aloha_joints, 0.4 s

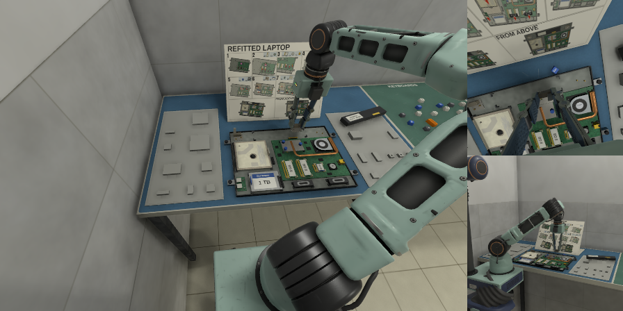R joints 70 54 81 97 -54 79 22, 497 -162 923, 0 1 -100, -1 -100 -1, 30. Torso joints 269. Base. Head -6 52. Camera -5 127 1399, 61 -6 -79, -10 -99 0
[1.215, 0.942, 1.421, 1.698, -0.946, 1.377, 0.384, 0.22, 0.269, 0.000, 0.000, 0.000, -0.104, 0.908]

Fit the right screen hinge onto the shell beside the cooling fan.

[1.256, 1.012, 1.374, 1.529, -0.999, 1.430, 0.188, 0.16, 0.270, 0.000, 0.000, 0.000, -0.103, 0.907]
